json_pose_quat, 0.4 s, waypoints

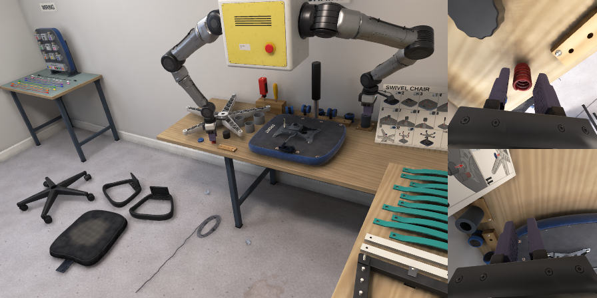R 396 -330 817, -1 0 -100, -100 -2 1, 18. L 93 442 684, 0 0 -100, -87 -49 0, 38. Base. Camera -1225 -672 1640, 67 53 -52, 55 -82 -14
{"right": {"position": [0.396, -0.330, 0.817], "rotation": [0.003, 0.713, -0.701, -0.001], "gripper": 0.018}, "left": {"position": [0.093, 0.442, 0.684], "rotation": [0.001, -0.864, 0.503, -0.001], "gripper": 0.038}, "base": [0.000, 0.000, 0.000]}

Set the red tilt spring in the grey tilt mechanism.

{"left": {"position": [0.093, 0.443, 0.677], "rotation": [0.002, -0.864, 0.503, 0.000]}}
